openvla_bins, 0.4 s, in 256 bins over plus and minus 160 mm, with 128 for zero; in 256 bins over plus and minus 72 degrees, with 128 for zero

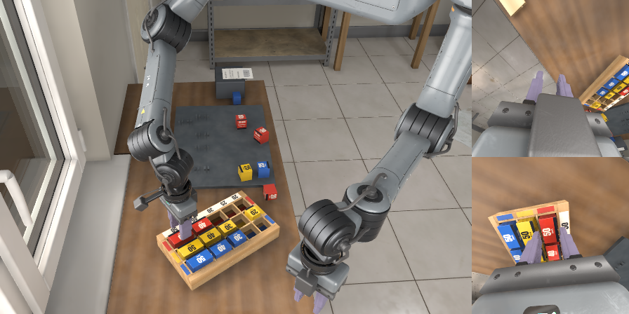R -139 178 1101, -2 75 66, -61 -54 59, 37. L 139 266 821, -1 75 66, -78 -42 46, 30. Base. Camera 946, 1 -75 -66

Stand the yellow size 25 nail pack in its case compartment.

159 87 153 128 108 110 123 128 128 128 128 128 128 82 128 128 128
